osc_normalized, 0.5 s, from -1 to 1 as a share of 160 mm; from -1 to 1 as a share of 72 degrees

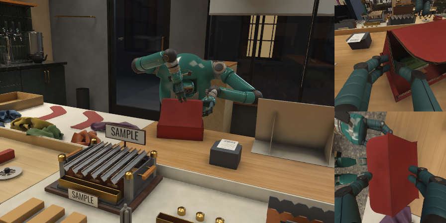R 572 -4 220, -16 34 -93, 98 -2 -18, 80, tips 0 -49 145, 12 48 147, -12 48 147. L 559 107 126, 87 -32 -38, -39 -92 -11, 0, tips 0 8 145, 12 -10 146, -12 -5 146. Base. Camera 2037 6 530, -96 -6 -26, -8 100 4

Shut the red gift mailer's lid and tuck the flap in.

[0.007, 0.019, -0.004, -0.002, -0.002, 0.004, -0.26, 0.000, 0.000, 0.000, 0.000, 0.000, 0.000, 0.000, 0.000, 0.000, 0.000, 0.000, 0.000, 0.000, 0.000, 0.000, 1.00, 0.000, 0.000, 0.000, 0.000, 0.000, 0.000, 0.000, 0.000, 0.000, 0.000, 0.000, 0.000]
